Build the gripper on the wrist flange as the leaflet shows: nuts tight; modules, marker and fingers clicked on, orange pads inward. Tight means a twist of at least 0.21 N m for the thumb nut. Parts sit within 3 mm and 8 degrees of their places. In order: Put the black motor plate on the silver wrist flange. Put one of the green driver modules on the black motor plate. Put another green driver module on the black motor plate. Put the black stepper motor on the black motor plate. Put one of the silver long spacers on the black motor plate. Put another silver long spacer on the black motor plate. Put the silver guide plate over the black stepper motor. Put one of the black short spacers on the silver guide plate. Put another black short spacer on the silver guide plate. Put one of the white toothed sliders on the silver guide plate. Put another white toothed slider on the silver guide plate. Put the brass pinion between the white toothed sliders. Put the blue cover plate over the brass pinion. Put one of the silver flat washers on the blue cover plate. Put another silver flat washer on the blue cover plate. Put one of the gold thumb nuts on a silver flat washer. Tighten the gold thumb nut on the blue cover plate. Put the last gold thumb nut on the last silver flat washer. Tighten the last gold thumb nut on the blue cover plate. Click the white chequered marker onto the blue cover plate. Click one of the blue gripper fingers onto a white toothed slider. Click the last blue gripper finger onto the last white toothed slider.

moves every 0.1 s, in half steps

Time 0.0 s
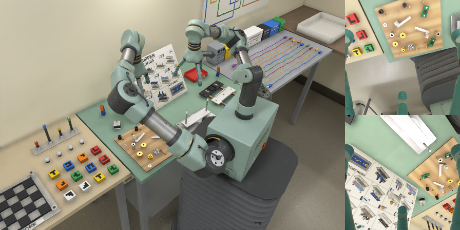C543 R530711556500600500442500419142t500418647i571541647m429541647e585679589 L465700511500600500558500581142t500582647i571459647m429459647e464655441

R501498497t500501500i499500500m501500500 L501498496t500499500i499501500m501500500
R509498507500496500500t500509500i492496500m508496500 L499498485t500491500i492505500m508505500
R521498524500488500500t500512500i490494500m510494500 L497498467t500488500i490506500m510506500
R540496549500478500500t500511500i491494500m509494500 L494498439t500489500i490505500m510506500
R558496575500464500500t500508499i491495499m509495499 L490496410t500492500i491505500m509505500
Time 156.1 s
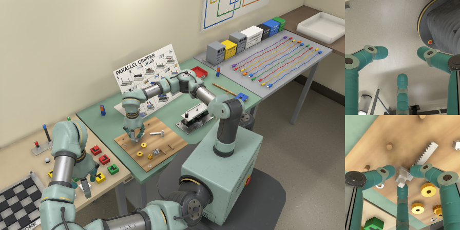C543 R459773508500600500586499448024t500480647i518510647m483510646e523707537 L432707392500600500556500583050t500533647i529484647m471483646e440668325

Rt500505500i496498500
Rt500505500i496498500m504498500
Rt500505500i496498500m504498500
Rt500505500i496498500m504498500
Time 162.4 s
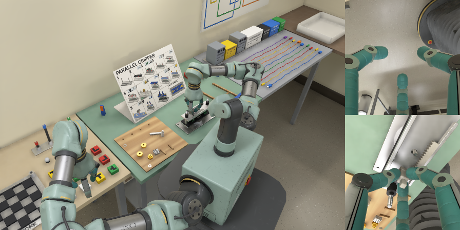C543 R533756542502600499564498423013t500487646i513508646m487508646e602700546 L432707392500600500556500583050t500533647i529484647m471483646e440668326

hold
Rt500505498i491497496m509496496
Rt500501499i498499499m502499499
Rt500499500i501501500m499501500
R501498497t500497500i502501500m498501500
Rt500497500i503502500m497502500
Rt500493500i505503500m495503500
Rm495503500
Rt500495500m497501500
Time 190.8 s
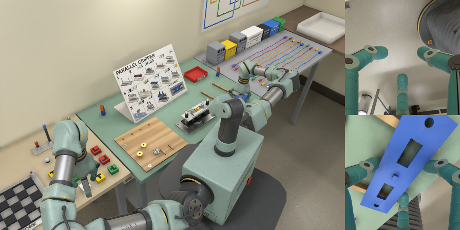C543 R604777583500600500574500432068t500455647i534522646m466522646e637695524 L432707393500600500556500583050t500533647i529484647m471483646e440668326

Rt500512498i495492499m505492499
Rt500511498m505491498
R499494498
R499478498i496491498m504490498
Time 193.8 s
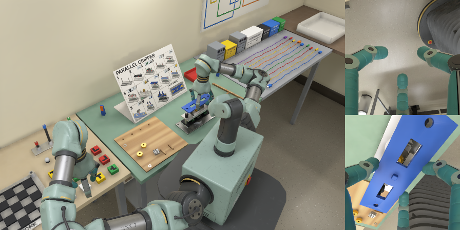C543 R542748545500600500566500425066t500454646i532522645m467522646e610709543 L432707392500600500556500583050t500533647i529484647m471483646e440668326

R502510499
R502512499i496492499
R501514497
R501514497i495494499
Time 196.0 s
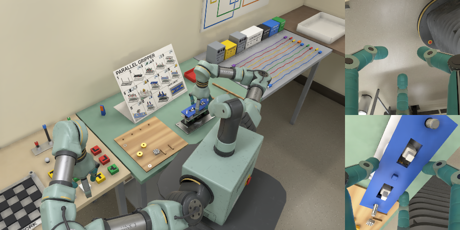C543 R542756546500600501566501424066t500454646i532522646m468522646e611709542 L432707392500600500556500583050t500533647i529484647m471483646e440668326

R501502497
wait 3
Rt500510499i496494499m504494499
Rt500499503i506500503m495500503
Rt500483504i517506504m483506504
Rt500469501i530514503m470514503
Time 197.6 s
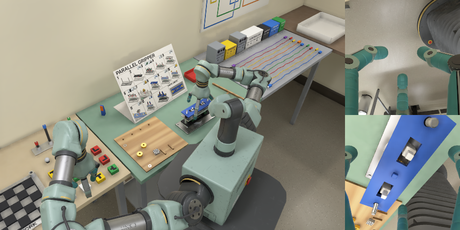C543 R542754545500600501566501424135t500426647i566538647m434538647e611709542 L432707393500600500556500583050t500533647i529484647m471483646e440668326

R464456413500496500500t500508499i491494499m509495499
R443470372500494500500t500505500i491494500m509495500
R424484347500492500500t500504500i491494500m509494500e358532543
R398492345500492500500t500505500i490494500m510494500e318520544
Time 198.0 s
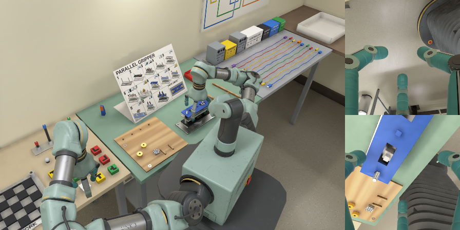C543 R535749530499600501567501426111t500435647i554531647m445532647e599714547 L432707392500600500556500583050t500533647i529484647m471483646e440668326

R374496357500492500500t500506500i490495500m510494500e290496535
R349496383499492498500t500507500i490495500m510495500e277484522
R332496406499492498500t500508500i490494500m510494500e276476501
R319496429497492499500t500508500i490494497m510494497
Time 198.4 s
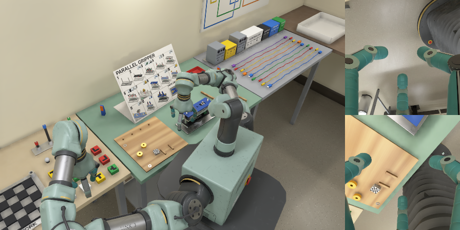C543 R515749511500600501570501429088t500443647i543525647m457525647e567713551 L432707392500600500556500583050t500533647i529484647m471483646e440668326

R310496447498492501500t500508500i490494493m510494493
R305498462499490503500t500508500i490494489m510494489e324472455
R304500473501490502500t500510498i490494489m510494489
R302508480501490502500t500512493i490495492m510494492
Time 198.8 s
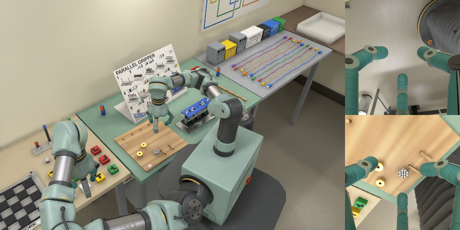C543 R486749504501600500574499432061t500453646i530517637m470517637e539709545 L432707392500600500556500583050t500533647i529484647m471483646e440668325

R306518485501492502500t500512489i491495496m509495496
R318540487501492504500t500512488i492495498m508495498
R340560490t500511492i495497499m505497499
R381582493499494504500t500508496i496497500m505497500
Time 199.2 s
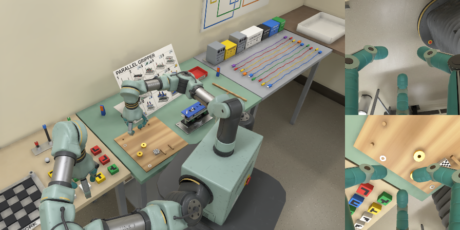C543 R461752501501600500576499435038t500468635i521512633m479512633e518707533 L431707392500600500556500583050t500533647i529484647m471483646e440668325

R423594497t500506499i497498500
R462592500499496503500t500505500i498499500m502499500
R486576503t500505500
R496550501t500503500m501500500
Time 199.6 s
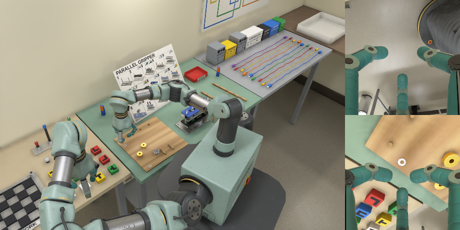C543 R448765500501600500577500437027t500476633i518510632m482510633e512715528 L431707392500600500556500583050t500533647i529484647m471483646e440668325

Rt500504498i496498498m504498498
R503510501t500502500i499500500m501500500
Rt500502499i497498499m503498499
Rt500501501i501501501m498501501
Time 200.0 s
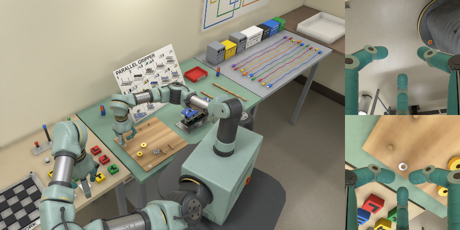C543 R447770500500600500578500437022t500480632i516509632m484509632e512718528 L432707392500600500556500583050t500533647i529484647m471483646e440668325

hold
Ri502501501
hold
R504498501
R505498502
hold
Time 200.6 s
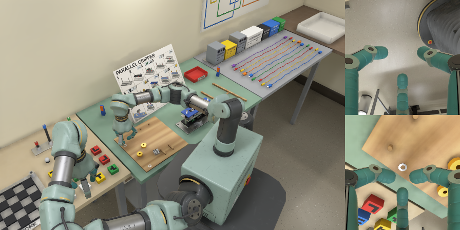C543 R448770500500600500578500437024t500480633i517510632m483510633e512718528 L432707392500600500556500583050t500533647i529484647m471483646e440668325

hold
hold
hold
R502512499
R504526499
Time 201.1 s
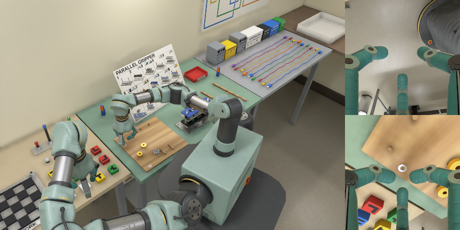C543 R448771500500600500578500437024t500480633i517510632m483510633e513718528 L432707392500600500556500583050t500533647i529484647m471483646e440668325

R504542499
R504548499
R502544499
R502534499e499532492
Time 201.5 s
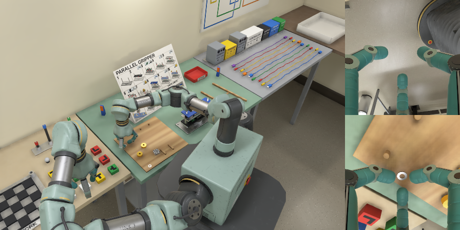C543 R448778500500600500578500437024t500480633i517510632m483510633e513722527 L432707392500600500556500583050t500533647i529484647m471483646e440668325

R502522499
hold
hold
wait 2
Rt500505500i496498500m504498500
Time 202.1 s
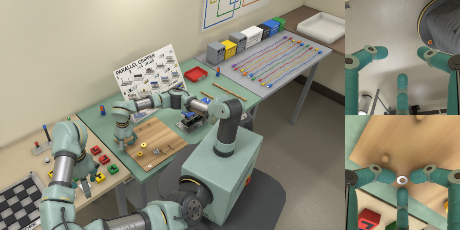C543 R448780500500600500578500437023t500480633i517510632m483510633e513725527 L432707392500600500556500583050t500533647i529484647m471483646e440668325

hold
Rt500505500i496498500m504498500
Rt500504500i496498500m504498500
Rt500504500i496498500m504498500
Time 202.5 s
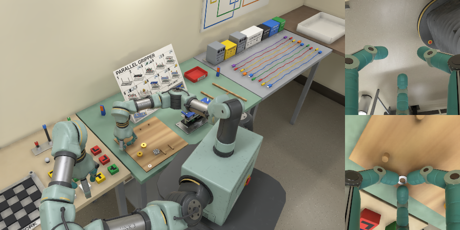C543 R448780500500600500578500437013t500486632i513508632m487508632e513725527 L432707392500600500556500583050t500533647i529484647m471483646e440668325

Rt500504500i496498500m504498500
Rt500504500i496498500m504497500
Rt500501499i498499498m502499498
Rt500502497i495497496m505497496
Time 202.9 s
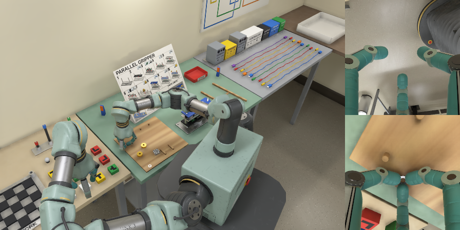C543 R448780500500600500578500437010t500488633i511507633m489507633e513725527 L432707392500600500556500583050t500533647i529484647m471483646e440668325

R503486501
R504466501
R510432505500502500500
R520398508500504500500
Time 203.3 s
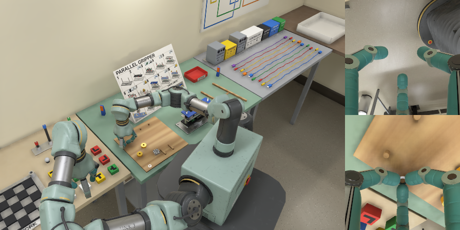C543 R448775500500600500577500437010t500488632i512506633m489507633e513723527 L431707392500600500556500583050t500533647i529484647m471483646e440668325

R547376520500506500500
R581368533500508500500
R619380550500510500500
R649404563500510500500
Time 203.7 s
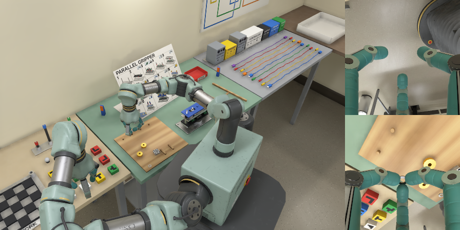C543 R459757505499600500575501434010t500488632i511506633m489507633e520711535 L432707392500600500556500583050t500533647i529484647m471483646e440668325

R669432573500510500500e648474578
R679458578499510498500e667488573
R686476579499510498500e680498562
R688490579499512498500
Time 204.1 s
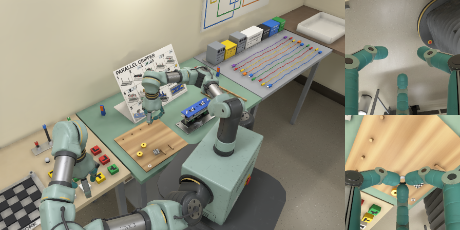C543 R485750517499600500571501430010t500487632i511506632m489507633e543707546 L432707392500600500556500583050t500533647i529484647m471483646e440668325

R684496578499510498500
R678498574499510498500
R661498569499510498500
R643498558
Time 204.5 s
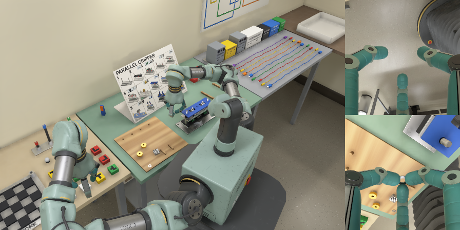C543 R510750529499600500567501426010t500487632i511506632m489507633e572707551 L432707392500600500556500583050t500533647i529484647m471483646e440668325

R616498549501506497500
R591498536501504497500
R564498525
hold
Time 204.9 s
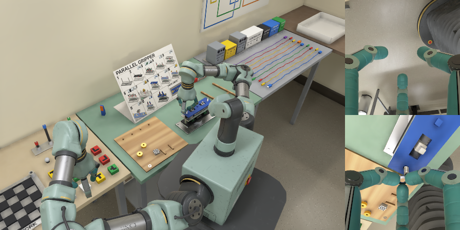C543 R524750535500600500566500425010t500487632i511506632m489507633e590706549 L432707392500600500556500583050t500533647i529484647m471483646e440668325

R519498506500502500500
hold
hold
hold
R501496497
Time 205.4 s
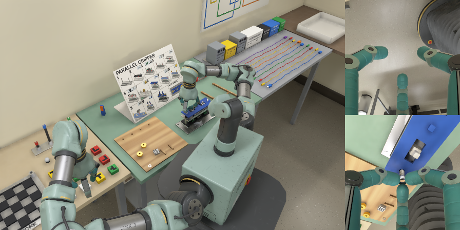C543 R525750535500600500565500424010t500487632i511506632m489507633e593706549 L432707392500600500556500583050t500533647i529484647m471483646e440668326

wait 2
R499500496
R499504496
R499510496
R501512496
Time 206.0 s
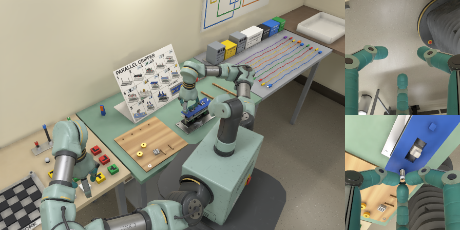C543 R525750535500600500565500424010t500487632i511506632m489507633e593706549 L432707392500600500556500583050t500533647i529484647m471483646e440668326

R501514497
R501514497
R501514497
R501514497
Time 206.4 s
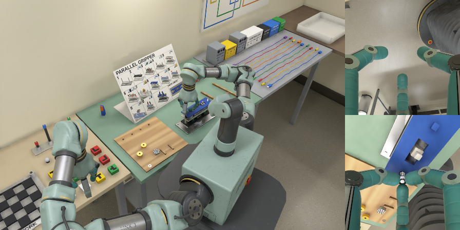C543 R525753535500600500565500424010t500487632i511506632m489507633e593707549 L432707392500600500556500583050t500533647i529484647m471483646e440668325

R501514497
R502514499
R502514499
R502512499t500503499m504496497
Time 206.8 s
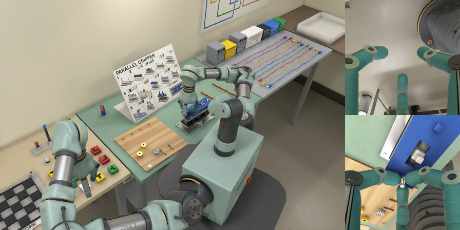C543 R525755535500600500565500424010t500487632i511506632m489507633e593708549 L432707392500600500556500583050t500533647i529484647m471483646e440668325

hold
R501504497
R501500497
hold
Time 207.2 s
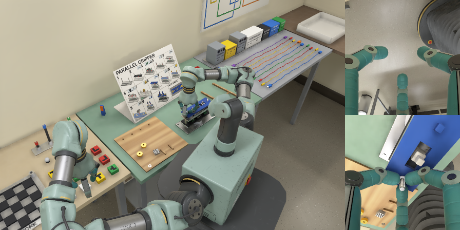C543 R525756535500600500565500424010t500487633i511506632m489506633e593708549 L432707392500600500556500583050t500533647i529484647m471483646e440668325

hold
Rt500501499i498499498m502499498
Rt500500501i499500500m501500500
Rt500498500i501501500m499501500
Rt500497500i503502500m497501500
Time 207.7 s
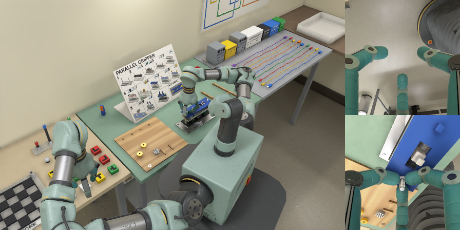C543 R525756535500600500565500424010t500487633i511506632m489506632e593708549 L432707392500600500556500583050t500533647i529484647m471483646e440668326

Rt500495500i504502500m496502500
Rt500493500i505503500m494503500
Rt500493500m495503500
hold
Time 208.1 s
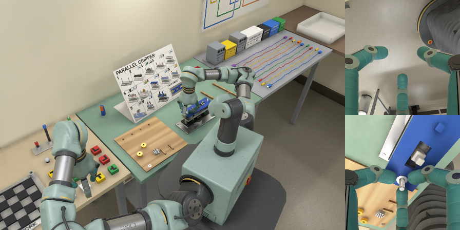C543 R525756535500600500565500424020t500481632i515508632m484508632e593708549 L432707392500600500556500583050t500533647i529484647m471483646e440668326

Rm499501500
Ri501501501
R501486497i502501501
R499468496t500500501
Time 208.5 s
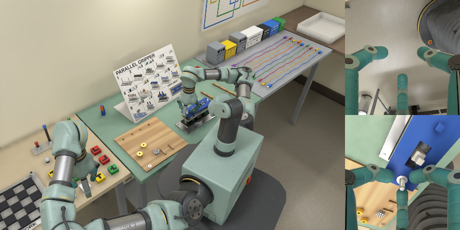C543 R525756535500600500565500424025t500478632i517510633m482510632e593708549 L432707392500600500556500583050t500533647i529484647m471483646e440668326

R486454477t500501500
R464452445t500502500i499500500
R438462407i499500500
R415476377
